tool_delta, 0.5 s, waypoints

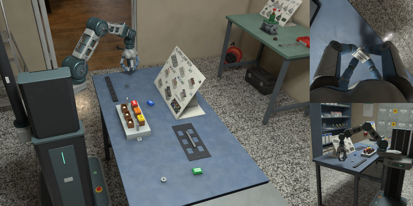R -144 986 1726, 0 100 1, 95 -1 32, 40, tips 0 -29 157, 25 0 155, 0 30 157, -25 0 156. Base. Camera 1045, 2 60 80, 100 -3 0

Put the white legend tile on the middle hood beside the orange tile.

R520399441501499535485t500505498i500500501m500492497r501500499 B500500500
